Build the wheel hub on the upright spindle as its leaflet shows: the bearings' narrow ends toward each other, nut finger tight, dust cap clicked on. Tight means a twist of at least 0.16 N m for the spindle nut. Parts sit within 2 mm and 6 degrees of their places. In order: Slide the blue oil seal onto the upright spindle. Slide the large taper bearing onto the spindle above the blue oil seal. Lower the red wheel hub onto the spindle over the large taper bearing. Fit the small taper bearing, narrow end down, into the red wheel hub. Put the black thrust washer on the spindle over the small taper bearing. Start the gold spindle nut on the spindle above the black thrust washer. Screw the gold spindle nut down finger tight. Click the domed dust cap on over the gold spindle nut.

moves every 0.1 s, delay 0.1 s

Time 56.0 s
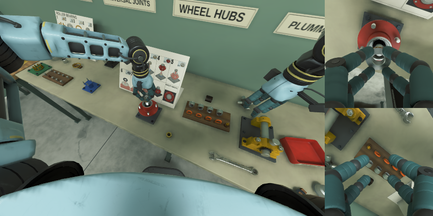C556 R583576300500600500405500467027t518478631i519522631m481522631r481478631e628543242 L482600334500600500598500482011t520513631i519485632m481486632r481513631e417521300 E506557

L501515499
L500517499
L499519499
L499520499
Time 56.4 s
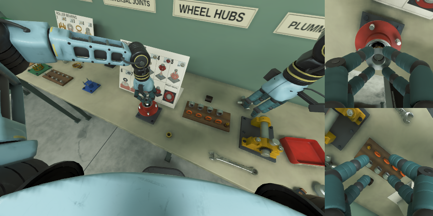C556 R583576300500600500406500467027t518478631i519522631m481522631r481478631e628543242 L482604334500600500598500482011t520513631i519485632m481486632r481513631e418523301 E506557

R499499498 L499518498
L499515499
hold
hold
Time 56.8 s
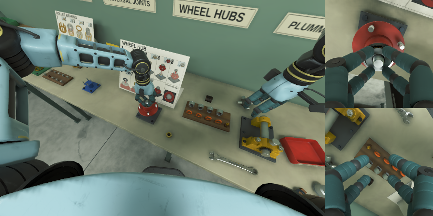C556 R583576300500600500406500467027t518478631i519522631m481522631r481478631e628543242 L482610334500600500598500482011t520512631i519485632m481486632r481513631e418526302 E506557

Lt499491497i500516494m500515494r500486494
Lt499489496i500518493m500517493r500484493
Lt499488495i500519491m500519491r500482492
Lt499487494i500521490m500521490r500480490
L499500500
hold
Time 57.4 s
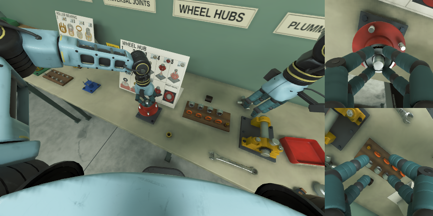C556 R583576300500600500406500467027t518478631i519522631m481522631r481478631e628543242 L482611334500600500598500482011t520513631i519486631m481486631r481513631e419526303 E506557

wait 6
Lm500520490
Lt499490496i500516493m500516493r500485493
Lt499498498i500506497m500505497r500495497
Lt499505500i500498500m500497500r500503500
Lt499506500i500496500m500495500r500505500
Lt499506501i500495500r500505500
Lt500502500
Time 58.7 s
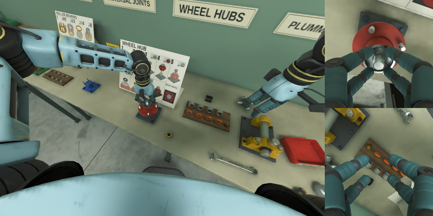C556 R583576300500600500406500467027t518478631i519522631m481522631r481478631e628543242 L482611334500600500598500482017t519517631i519484631m481484631r481516631e418526302 E506557

L499499498i500497500r500501500
Li500499500
L499492499i500501500
L500483499t500505500i500496500m500494500r500505500
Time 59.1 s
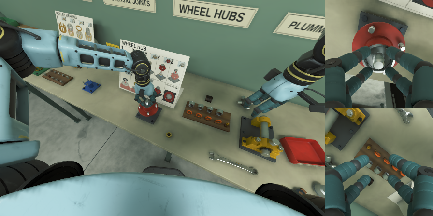C556 R583576300500600500406500467027t518478631i519522631m481522631r481478631e628543242 L482610334500600500598500482021t519518631i519481631m481482631r481518631e418526302 E506557

L500469499t500509500i500492500m500491500r500509500
L500460499
L499459499
L499465499
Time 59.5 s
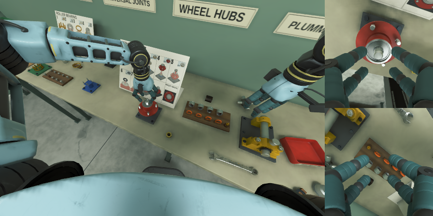C556 R583576300500600500406500467027t518478631i519522631m481522631r481478631e628543242 L482601334500600500598500482036t519526631i519474631m481474631r481526631e417523301 E506557

L499477499
hold
hold
hold
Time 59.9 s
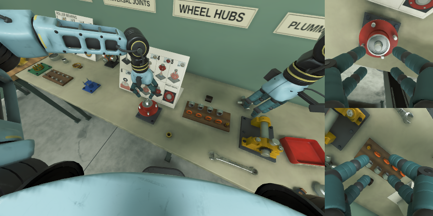C556 R583576300500600500406500467027t518478631i519522631m481522631r481478631e628543242 L482594334500600500598500482038t519527631i519473631m481473631r481527631e416520299 E506557

hold
B498503498
B493513493
L498499498 B486527486
B480540480
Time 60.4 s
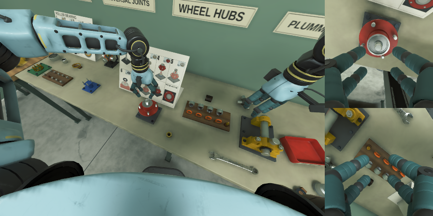C556 R583576300499600500406499467027t518478631i519522631m481522631r481478631e626543241 L482594334500600500598500482038t519527631i519473631m481473631r481527631e415520298 E505557

B477545477
B478543478
B483533482
B491519490
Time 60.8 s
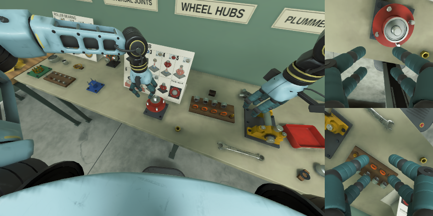C556 R583575300500600500406500467027t518478631i519522631m481522631r481478631e629543243 L482593334501600500598499482038t519527631i519473631m481473631r481527631e417520299 E506557

hold
hold
hold
hold
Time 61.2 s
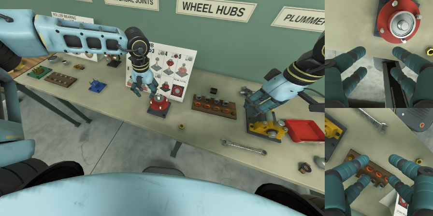C556 R584576300500600500405500467027t518478631i519522631m481522631r481478631e628543242 L483594334500600500598500482038t519527631i519473631m481473631r481527631e417520299 E506557

hold
hold
hold
hold
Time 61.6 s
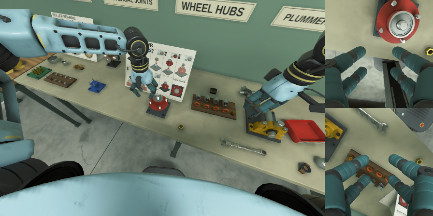C556 R583576300500600500406500467027t518478631i519522631m481522631r481478631e628543242 L482593334500600500598500482038t519527631i519473631m481473631r481527631e416520299 E506557

hold
hold
hold
hold
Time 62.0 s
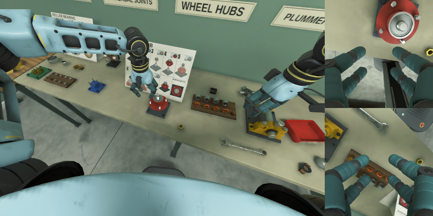C556 R583576300500600500406500467027t518478631i519522631m481522631r481478631e627543242 L482594334500600500598500482038t519527631i519473631m481473631r481527631e416520299 E505557

hold
E490500
E465501
E432503
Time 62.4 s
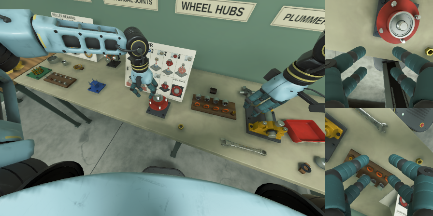C556 R583576301500600500406500467027t518478631i519522631m481522631r481478631e628543242 L481593334500600500598500483038t519527631i519473631m481473631r481527631e416520298 E505557

E401504
E383505
E383504
E402504
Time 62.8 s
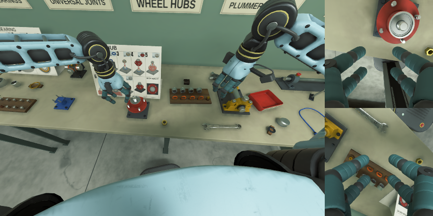C557 R555576324500600500422500437027t518478631i519522631m481522631r481478631e617542284 L448593322500600500599500516038t519527631i519473631m481473631r481527631e398520266 E486557

E436502
hold
hold
hold
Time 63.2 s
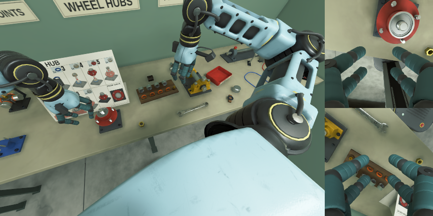C558 R521575337500600500447500415027t518478631i519522631m481522631r481478631e593542320 L422593299500600500588500548038t519527631i519473631m481473631r481527631e393520230 E466558

hold
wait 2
R512503502500499500500
R526507505
R547513510500497500500
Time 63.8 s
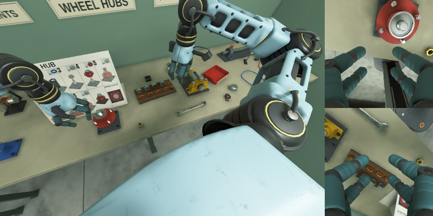C558 R520576337500600500449500414027t518478631i519522631m481522631r481478631e592542321 L421593298500600500587500549038t519527631i519473631m481473631r481527631e393520229 E465558

R564517514500495500500
R575520517500493500500
R581521518501492499500
R582522519501492499500e531507446
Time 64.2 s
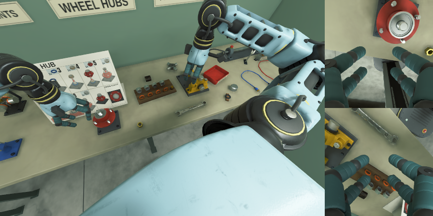C558 R538581342499600499453499412027t518478631i519522631m481522631r481478631e604545308 L421593298500600500587500549038t519527631i519473631m481473631r481527631e392520229 E465558

R583522519501491499500e524506450
R583522519500490499500e518505457
R583523519500490499500e513503464
R582527519501490498500e508502471 Le499501501
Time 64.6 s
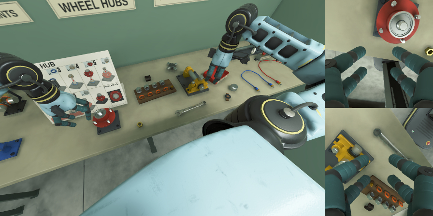C558 R564587348498600499462499408027t518478631i519522631m481522631r481478631e612547290 L420593298500600500587500549038t519527631i519473631m481473631r481527631e392520229 E465558

R580532518501490498500e505502479
R573543516501491498500e503503485
R565553514501491499500
R550565511501492499500
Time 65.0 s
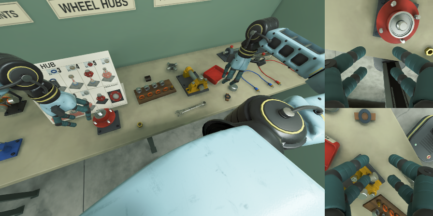C558 R589598354499600499472499404027t518478631i519522631m481522631r481478631e614548283 L420593298500600500587500549038t519527631i519473631m481473631r481527631e392520229 E465558

R535570507501493499500
R520564503
R509551500e497505510
R503531499
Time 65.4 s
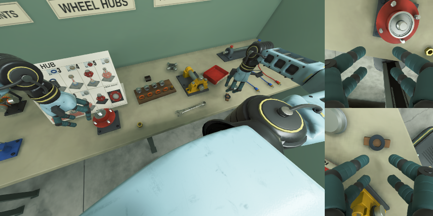C558 R603619358499600499480498402027t518478631i519522631m481522631r481478631e614548284 L420593298500600500587500549038t519527631i519473631m481473631r481527631e392520229 E465558

R500515499502499499500
hold
hold
hold
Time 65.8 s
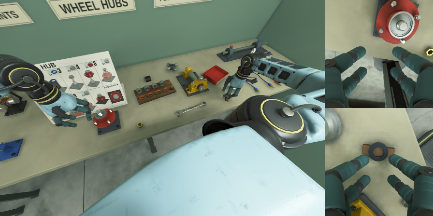C558 R604628358500600500481500402027t518478631i519522631m481522631r481478631e614550285 L420594298500600500587500549038t519527631i519473631m481473631r481527631e392521229 E465558

R500499499500500500500
hold
R500503499
R499509499
R499514499
R499515499
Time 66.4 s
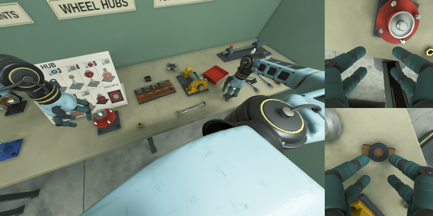C558 R604629358500600500481500402027t518478631i519522631m481522631r481478631e614550286 L420594298500600500587500549038t519527631i519473631m481473631r481527631e392521229 E465558

R500512499
R500507498
hold
hold
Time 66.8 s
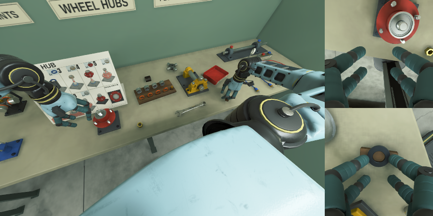C558 R604634358500600500481500402027t518478631i519522631m481522631r481478631e613550287 L420594298500600500587500549038t519527631i519473631m481473631r481527631e392521229 E465558

Rt500511500i500489500m500489500r500511500
Rt500504499i500493498m500493498r500507498
Rt500506498i500489497m500490497r500511497
Rt500506497i500489496m500490496r500510496
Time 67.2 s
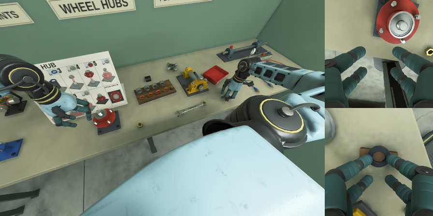C558 R604634358500600500481500402017t518483631i519517631m481515630r481485631e613550287 L420594298500600500587500549038t519527631i519473631m481473631r481527631e392521229 E465558

Rt500508498i500489496m500491497r500509497
Rt500509498i500487496m500493498r500507498
Rt500510497i500486495m500495498r500505498
R500500499t500510496i500484494m500495498r500506498
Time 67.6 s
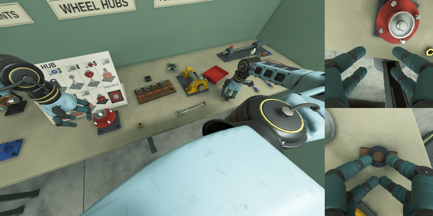C558 R604634358500600500481500402017t518483631i519517631m481507628r481494628e613550287 L420594298500600500587500549038t519527631i519473631m481473631r481527631e392521229 E465558

Rt500511496i500483493m500494497r500506497
hold
R500498499 L499500497
R500488499 L494500488
R499474499 L488499475
R498453498e504499487 L478499457
R494437496e504498486 L470499441e483506439
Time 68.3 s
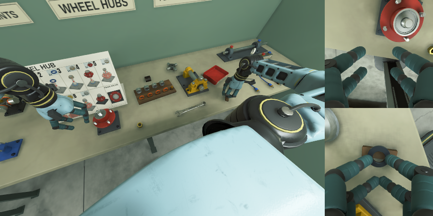C558 R603629358500600500481500402017t518483631i519517631m481506627r481494628e613549286 L418594294500600500587500549038t519527631i519473631m481473631r481527631e390521225 E465558

R483428494e503498488 L464500430e483513426
R469429491e501497494 L462500425e486524418
R452442487e500497500 L462500425e491538414
R437458484e499498506 L464501428
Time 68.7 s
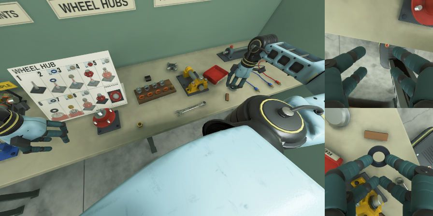C558 R595605356500600501481501402017t518483631i519517631m481506627r481494627e615548282 L405593270501600501587499549038t519527631i519473631m481473631r481527631e384527197 E465558

R426476481e497499513 L470501439
R420488480e495499521 L477501453
R418496479e492499528 L486501471
R417499479e489499534 L493500485
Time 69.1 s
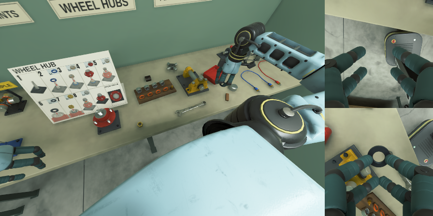C558 R575599352501600501481501402017t518483631i519517631m481506627r481494628e614548285 L397593255501600501587499550038t519527631i519473631m481473631r481527631e385537180 E465558

R417500479
R417500479
R417500478
R417500478
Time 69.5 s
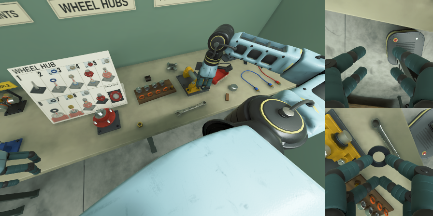C558 R545599345501600500481501402017t518484631i519517631m481506627r481494628e608547302 L396593253500600500587500549038t519527631i519473631m481473631r481527631e386540176 E465558

R417500477
R417499477
R416499477e439497556 Le500500499
R416500478e430496552
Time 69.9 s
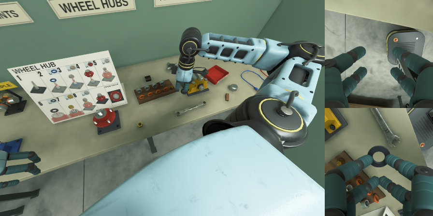C558 R522599339501600500481500402017t518484631i519517631m481506627r481494628e597546316 L396593252500600500587500549038t519527631i519473631m481473631r481527631e387540176 E465558

R417500478
R417500478
R417499477
R417500477
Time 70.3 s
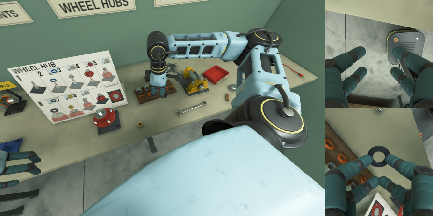C558 R495599333501600500481500402017t518483631i519517631m481506627r481494628e575545332 L396593252500600500587500549038t519527631i519473631m481473631r481527631e387540176 E465558

R417500477
R417500478e416497503
R417499478
R417499478
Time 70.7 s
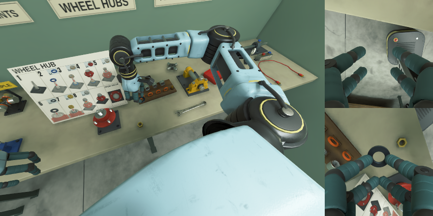C558 R469599327501600500481500402017t518483631i519517631m481506627r481494628e548545337 L396593252500600500587500549038t519527631i519473631m481473631r481527631e387540176 E465558

R418500477
R418501478
R421503478
R425506480
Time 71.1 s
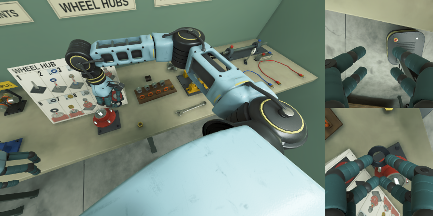C558 R442599320501600500481500402017t518483631i519517631m481506627r481494628e521544332 L396593252500600500587500549038t519527631i519473631m481473631r481527631e387540176 E465558

R440510483
R456512487
R475510492
hold
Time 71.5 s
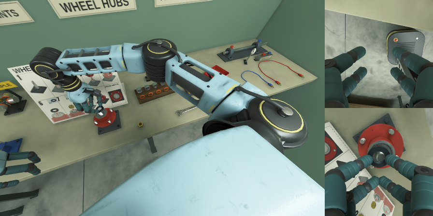C558 R424602316501600499481500402017t518483631i519517631m481506627r481494628e501546319 L397593252500600500587500549038t519527631i519473631m481473631r481527631e388540177 E465558

hold
hold
hold
hold
hold
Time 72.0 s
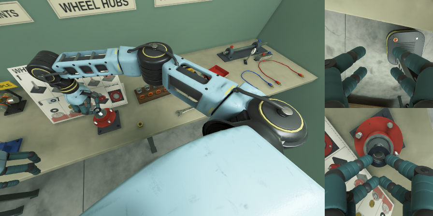C558 R421603315500600500481500402017t518483631i519517631m481506627r481494628e498547316 L397593252500600500587500549038t519527631i519473631m481473631r481527631e387540176 E465558

hold
R503500501 L502499500
hold
hold
L502499500
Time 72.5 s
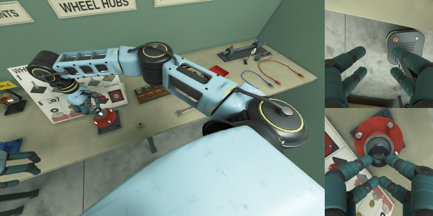C558 R421603315500600500481500402017t518484631i519517631m481506627r481494628e498547316 L397593252500600500587500549038t519527631i519473631m481473631r481527631e387540176 E465558

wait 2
R503503499
R503506499
R503509499
R503510499
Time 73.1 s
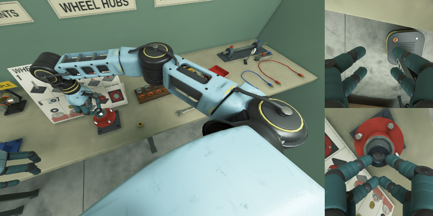C558 R422604315500600500481500402017t518483631i519517631m481506627r481494628e499547316 L397593252500600500587500549038t519527631i519473631m481473631r481527631e387540177 E465558

R502511500
R502512500
R502513500
R502513499
